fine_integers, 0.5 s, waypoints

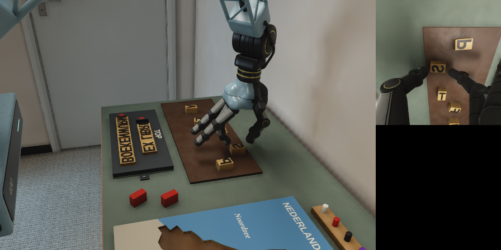R 707 151 54, -4 1 -100, -98 19 5, 44, tips 0 -34 176, 30 124 157, 0 33 178, -30 122 159. Camera 285 -516 536, 32 81 -50, 93 -37 1
70695,15104,5383,19815,-24051,-593,4395,0,-3446,17552,3034,12419,15733,0,3279,17827,-3034,12244,15906

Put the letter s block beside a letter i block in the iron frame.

70845,15356,3087,19616,-24216,-574,4324,0,-3468,17550,3034,12389,15750,0,3255,17860,-3034,12486,15677
